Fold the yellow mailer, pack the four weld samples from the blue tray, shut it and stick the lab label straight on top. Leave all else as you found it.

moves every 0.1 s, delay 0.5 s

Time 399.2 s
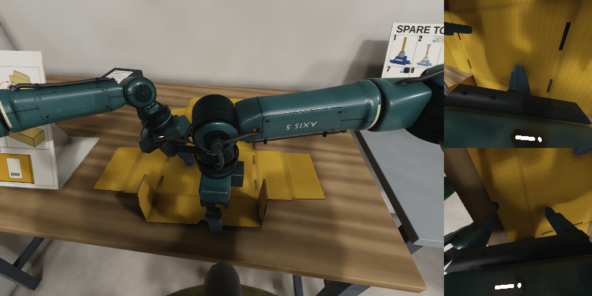C542 R498599316501599511508489599108e573536310 L481603350543590498413542528000e402541301 E500542

R501510503500499500500
R501513503
R501512504500499500500
hold
R501504502
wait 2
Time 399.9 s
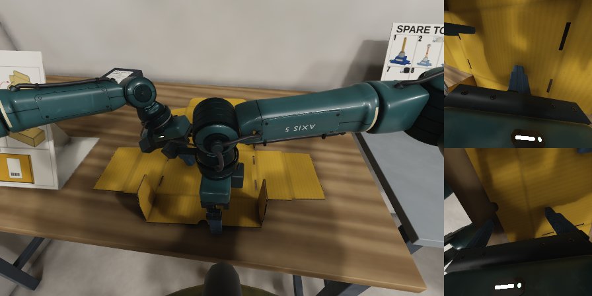C542 R498601316501599511508489599108e573538310 L481603350543590498413542528000e402541301 E500542

R501503505
R502503509 L500513498
R502502513
R502501513
R501497510
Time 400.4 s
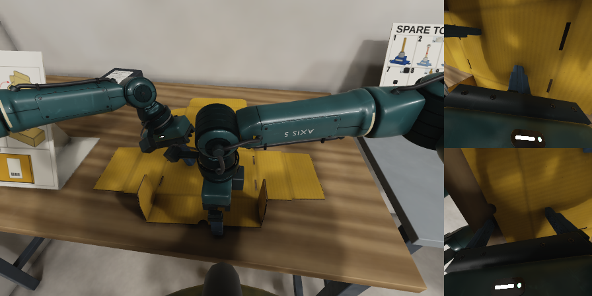C542 R498603317500600510507490599108e573539310 L481603350543590498413542528000e402541301 E500542

R501491508504500500500
R500482509510501500500
R500476510514501499500
R500473512516501499500
R499476512515501500500
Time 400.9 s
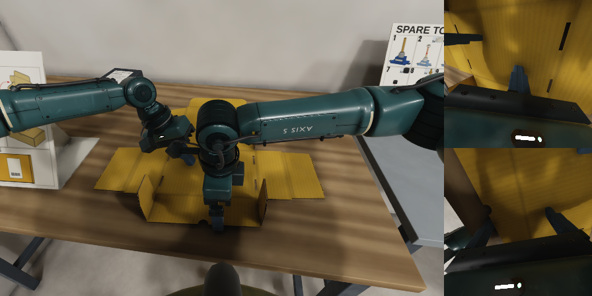C542 R499603319501600509506491599109e573539310 L481603350543590498413542528000e403541301 E500542

R499488500508501500500
R498503487500501501500
R498520486495501501500
R499527494
R500514505506500499500
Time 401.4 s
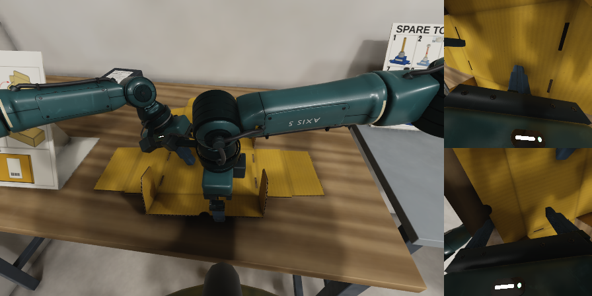C542 R499594321502597524505476597109e573532310 L481603351543590498413542528000e402541301 E500542

R501494512514500499500
R501480517512500499500
R502477521503500501500
R501486527490500505500
R500499528480499510500
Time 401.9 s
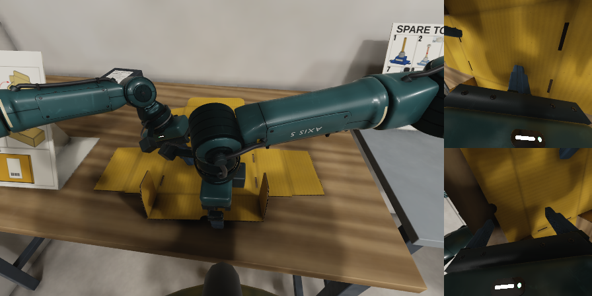C542 R499598318502597526507474596108e572534310 L481603350543590498413542528000e403541301 E500542

R498511525476498513500
R497518520478499513500
R496520515482500511500
R497521511487500509500
R498519507493500505500
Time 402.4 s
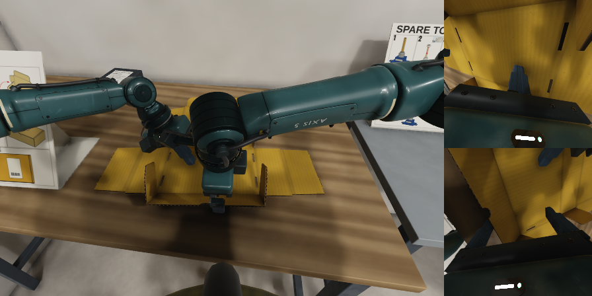C542 R499591327498596528506472596109e576533309 L481603351543590499413542528000e403541301 E500542

R499517505
R500515503
R500514502
R501514502
hold
